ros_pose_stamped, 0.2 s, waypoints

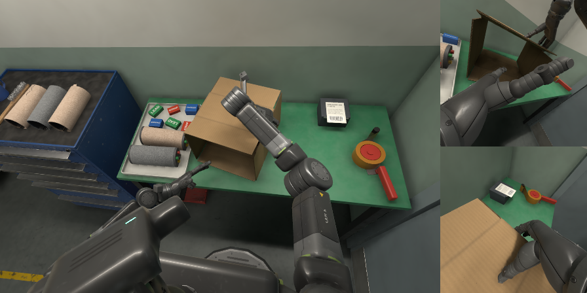R 603 -64 204, 31 22 -93, 8 -98 -20, 96, tips 15 -13 123, 21 105 124, 4 106 125, -13 107 122, -28 104 102. L 355 105 94, -7 -90 -43, -100 8 -2, 96, tips 123 -15 40, 27 -143 98, 5 -153 102, -17 -141 102, -17 -40 55. Base. Camera 32 -105 945, 51 19 -84, 17 -98 -12
right_pose: {position: {x: 0.6028, y: -0.0639, z: 0.2035}, orientation: {x: -0.981, y: -0.023, z: -0.159, w: 0.107}}
right_gripper: {position: 0.0960}
right_thumb: {thumb_x: 0.0150, thumb_y: -0.0130, thumb_z: 0.1226}
right_index: {index_x: 0.0211, index_y: 0.1048, index_z: 0.1245}
right_middle: {middle_x: 0.0040, middle_y: 0.1061, middle_z: 0.1253}
right_ring: {ring_x: -0.0125, ring_y: 0.1067, ring_z: 0.1216}
right_little: {little_x: -0.0282, little_y: 0.1044, little_z: 0.1022}
left_pose: {position: {x: 0.3554, y: 0.1051, z: 0.0938}, orientation: {x: 0.570, y: -0.627, z: 0.365, w: 0.386}}
left_gripper: {position: 0.0960}
left_thumb: {thumb_x: 0.1234, thumb_y: -0.0154, thumb_z: 0.0396}
left_index: {index_x: 0.0269, index_y: -0.1425, index_z: 0.0980}
left_middle: {middle_x: 0.0046, middle_y: -0.1529, middle_z: 0.1024}
left_ring: {ring_x: -0.0166, ring_y: -0.1406, ring_z: 0.1020}
left_little: {little_x: -0.0170, little_y: -0.0397, little_z: 0.0545}
base: {forward: 0.0000, left: 0.0000, turn_left: 0.000}

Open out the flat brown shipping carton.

right_pose: {position: {x: 0.6006, y: -0.0654, z: 0.1922}, orientation: {x: -0.984, y: -0.030, z: -0.150, w: 0.093}}
right_gripper: {position: 0.0887}
right_thumb: {thumb_x: 0.0023, thumb_y: 0.0026, thumb_z: 0.1252}
right_index: {index_x: 0.0214, index_y: 0.1060, index_z: 0.1238}
right_middle: {middle_x: 0.0041, middle_y: 0.1058, middle_z: 0.1258}
right_ring: {ring_x: -0.0126, ring_y: 0.1067, ring_z: 0.1216}
right_little: {little_x: -0.0282, little_y: 0.1043, little_z: 0.1022}
left_pose: {position: {x: 0.3506, y: 0.1122, z: 0.1057}, orientation: {x: 0.562, y: -0.567, z: 0.404, w: 0.446}}
left_thumb: {thumb_x: 0.1233, thumb_y: -0.0149, thumb_z: 0.0402}
left_index: {index_x: 0.0268, index_y: -0.1424, index_z: 0.0981}
left_middle: {middle_x: 0.0053, middle_y: -0.1523, middle_z: 0.1028}
left_ring: {ring_x: -0.0159, ring_y: -0.1401, ring_z: 0.1023}
left_little: {little_x: -0.0167, little_y: -0.0391, little_z: 0.0551}
base: {forward: 0.0000, left: 0.0001, turn_left: 0.000}
